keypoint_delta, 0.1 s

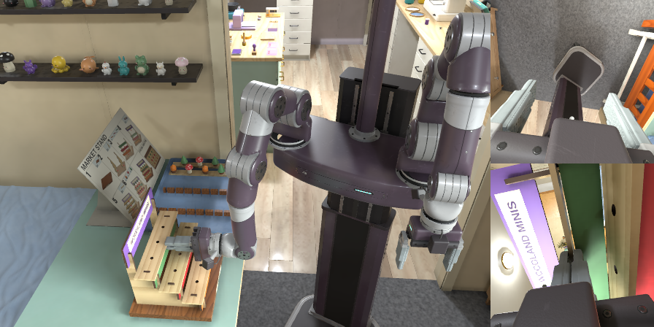R -252 892 845, -99 3 10, 3 100 -1, 6. L 378 742 625, 0 100 0, -100 0 9, 94. Base. Camera 1054, -2 59 81, 100 4 0

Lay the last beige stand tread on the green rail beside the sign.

R500503500501506501501495501 L500500500 B500500500
